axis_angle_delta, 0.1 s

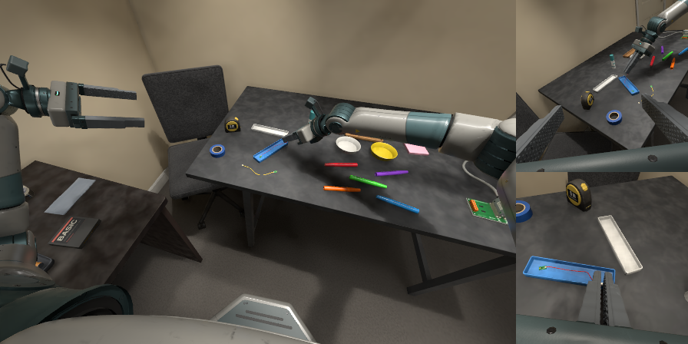R 757 9 55, 43 56 -71, 80 -60 0, 5. L 554 447 264, 61 -70 -37, -78 -63 -9, 128. Camera 131 16 559, 64 12 -76, 18 -98 0

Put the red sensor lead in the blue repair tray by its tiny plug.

right position: 0.6 0.4 -1.2; rotation: -0.44 -0.15 -0.89 0.1; gripper: 0.5
left position: 0.0 0.0 0.0; rotation: 0.65 -0.76 0.02 0.1
